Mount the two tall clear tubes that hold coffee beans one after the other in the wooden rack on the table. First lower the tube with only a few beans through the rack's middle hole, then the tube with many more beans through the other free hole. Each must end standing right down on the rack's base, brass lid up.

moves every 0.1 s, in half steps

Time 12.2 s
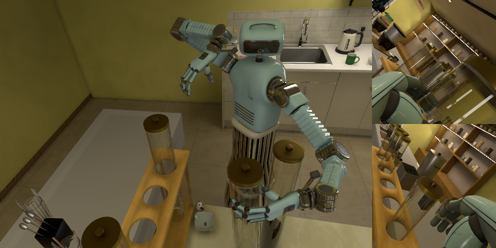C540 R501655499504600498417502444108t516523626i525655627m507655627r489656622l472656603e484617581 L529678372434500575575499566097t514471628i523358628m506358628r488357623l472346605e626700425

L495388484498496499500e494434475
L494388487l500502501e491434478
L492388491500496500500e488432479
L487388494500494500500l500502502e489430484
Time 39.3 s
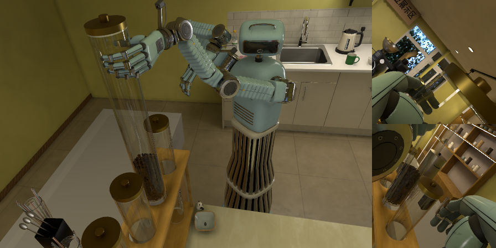C540 R500655499504600498417503444108t516523626i525655627m507655627r489656622l472656603e484617581 L442569412400501495495504600108t516487622i524361629m506361628r488361623l472361607e525635467

L506496508
L503498509
L501500509
L502500507t500491503m500508501l500503501
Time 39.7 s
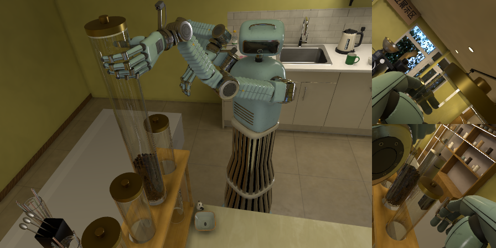C540 R500655499504600498417503444108t516523626i525655627m507655627r489656622l472656603e484617581 L442570412400501495495504600108t516487622i524361629m506361628r488361623l472361607e524636467

L504502508
L506506506
L505510504
L505512504
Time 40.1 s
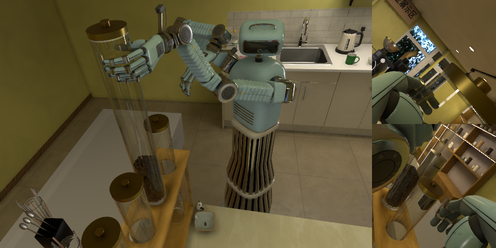C540 R500655499504600498417503444108t516523626i525655627m507655627r489656622l472656603e484617581 L442573413400501495495504600108t515487621i523361629m505361629r488361623l471361607e523640467

L505512504
L505506504
hold
hold
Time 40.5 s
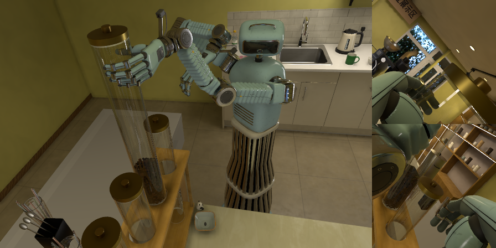C540 R500655499504600499417503444108t516523626i525655627m507655627r489656622l472656603e484617581 L442576413400501495495504600108t515487621i523361629m505361629r488361623l471361607e522643466

hold
L505520504
L506552502e491564484
L503578497501502498500e497586465
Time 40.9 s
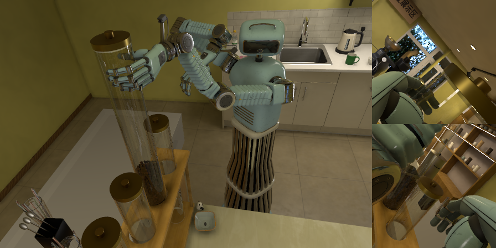C540 R500655499504600498417502444108t516523626i525655627m507655627r489656622l472656603e484617581 L442582413400501495495504600108t515487621i523361629m505361629r488361623l471361607e521651465

L506586496502506501500e509592448
Re498500499 L508594496502510501500e521600437
L508602496500512500500e527598446
L505604497501514498500e527604469
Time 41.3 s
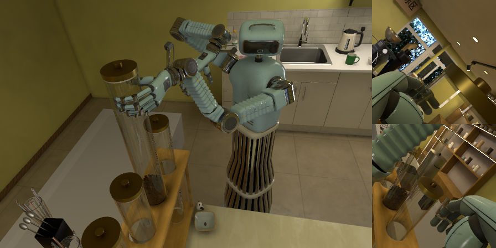C540 R500655499504600498417503444108t516523626i525655627m507655627r489656622l472656603e484618581 L443604412400500501501503600108t515487621i523361629m505361629r488361623l471361607e524673453

L503604499501516498500e527600484
L503602503500516500500e530598491
L504602501500514500500e535594495
L504602499500512500500e540590499
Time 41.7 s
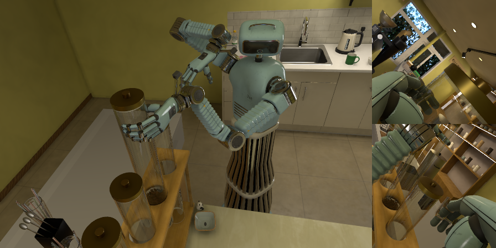C540 R500655499504600498417503444108t516523626i525655627m507655627r489656622l472656603e484617581 L442628412401501513513503599108t515487621i523361629m505361629r488361623l471361607e531695451

L506602500500508500500e546582494
L505600504501506498500r500505501l501504502e553572488
L503598503e551566498
L503598503e544564513
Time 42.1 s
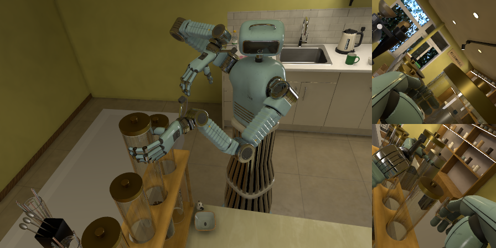C540 R500655499504600498417503444108t516523626i525655627m507655627r489656622l472656603e484617581 L443653412402501517517503598108t515487621i523361629m505361629r488361623l472361607e542712450

L503594503e540558518
L503582505500500500500e543544504
L505568504e539532496
L506554502e528526503
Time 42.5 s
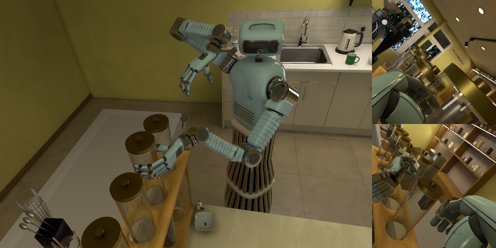C540 R500655499504600498417503444108t516523626i525655627m507655627r489656622l472656603e484617581 L443673412401501517517503598108t515487621i523362629m505361629r487361623l472361607e551723452

L503542503e518520510
L503528505e512514508
L503518505e509510505
Le504504501
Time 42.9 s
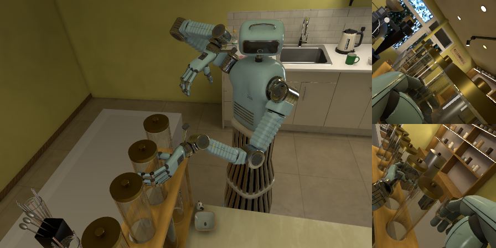C540 R500655499504600499417503444108t516523626i525655627m507655627r489656622l472656603e484617581 L442682412402501517517503598108t515487621i523362629m505361629r488361623l472361607e554727455

L503496503
hold
hold
L504500501t501493503i501511501m501506500r500503501l500502501
L506500502t500498501i500504500m500502500r500501500l500501500
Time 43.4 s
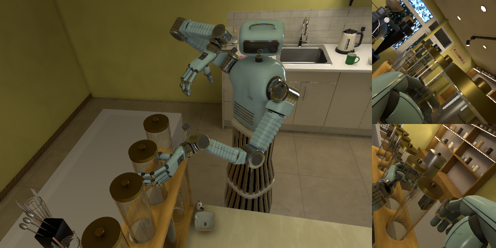C540 R500655499504600498417503444108t516523626i525655627m507655627r489656622l472656603e484617581 L443682412402501518518503598108t516488621i524362629m505361629r488361624l472361607e554727455

L506500500t500501499i500499500m500499500r500499500l500499500
L506500500t500503498i500497500m500497500r500497500l500500501
Lt500503497i500495500m500495500r500495500l500498501
L506500500i500471491m500474492r500477493l498476488
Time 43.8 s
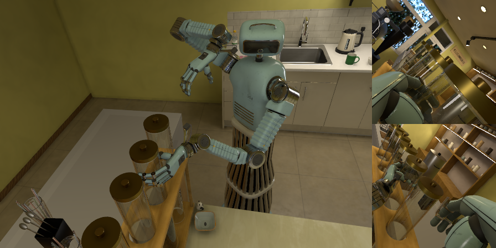C540 R500655499504600498417502444108t516523626i525655627m507655627r489656622l472656603e484617581 L444682412402501517518503598108t515491619i523358629m505358629r487358624l471359607e555728454

L515500499t501501499i501470488m501476492r501475493l498473482
L527502496t501501500i501481491m501481492r501480492l501483486
L540502492m501492495r501490494l502496495
L554502491l502500500
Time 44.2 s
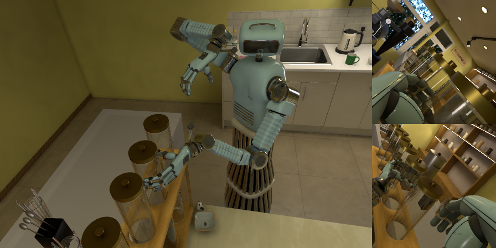C540 R500655499504600498417502444108t516523626i525655627m507655627r489656622l472656603e484617581 L449682411402501517517503598108t516491619i524330618m506332620r488331614l471334591e559730453

L567500489e555516480
L576498487e565516477
L576498487l500499499e563516481
L570500487e560512484
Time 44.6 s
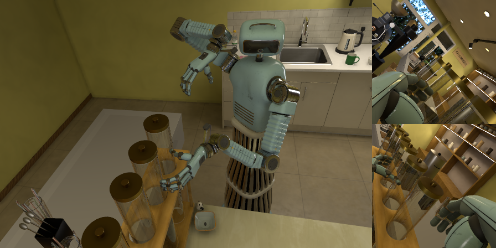C540 R501655499504600498417502444108t516523626i525655627m507655627r489656622l472656603e484617581 L465682408401501517517503598108t517490620i524330618m506330618r489329613l472334591e572733449

L558498492e553508488
L544498494e541506491
L525500496e523504495
Le507502498
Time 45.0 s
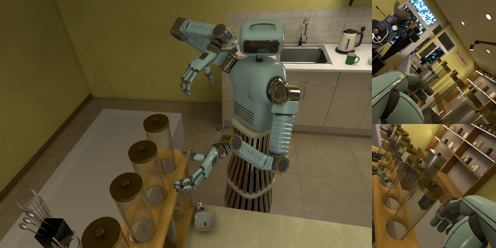C540 R501655499504600498417502444108t516523626i525655627m507655627r489656622l472656603e484617581 L475682406402501517517503598108t517490620i524330618m506330618r489329613l472333591e581735447

hold
hold
hold
hold
L500500500
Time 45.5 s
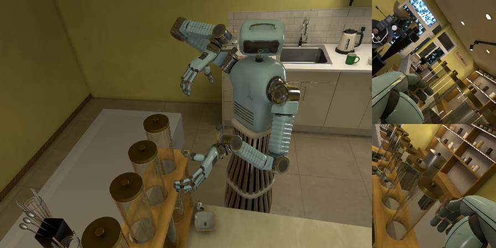C540 R501655499504600498417502444108t516523626i525655627m507655627r489656622l472656603e484617581 L475682406402501517518503598108t517490620i524330618m506330618r489329613l472333591e581735447

L497502497
L495502496
hold
hold
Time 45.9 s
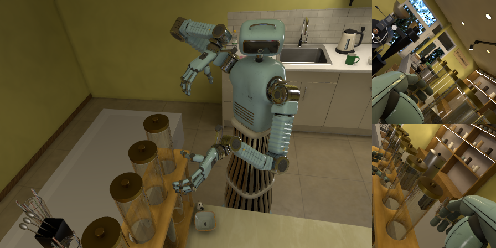C540 R500655499504600498417502444108t516523626i525655627m507655627r489656622l472656603e484617581 L474682406402501518518503598108t517490620i524330618m506330618r489329613l472333591e580735447

hold
hold
hold
hold
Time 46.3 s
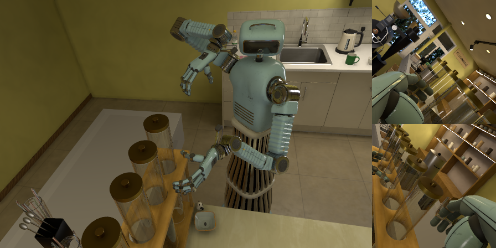C540 R501655499504600498417502444108t516523626i525655627m507655627r489656622l472656603e484617581 L474682406402501517517503598108t517490620i524330618m506330618r489329613l472333591e580735447

hold
hold
hold
hold
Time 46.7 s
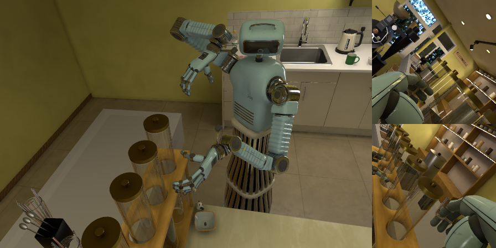C540 R501655499504600498417502444108t516523626i525655627m507655627r489656622l472656603e484617581 L474682406402501517517503598108t517490620i524330618m506330618r489329613l472333591e580735447

done
